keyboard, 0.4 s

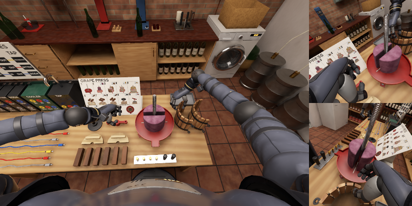R 158 631 407, 11 93 -35, -99 10 -5, 34, tips 16 22 125, 21 71 126, 4 71 125, -12 72 122, -27 74 109. L -190 564 291, 30 95 -7, -24 0 -97, 14, tips 17 -26 107, 17 -67 108, 6 -44 74, -10 -40 66, -21 -39 60. Base. Head 0 55. Camera 831, 0 82 57, 100 0 0

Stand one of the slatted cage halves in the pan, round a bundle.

R> d1 f2 q2
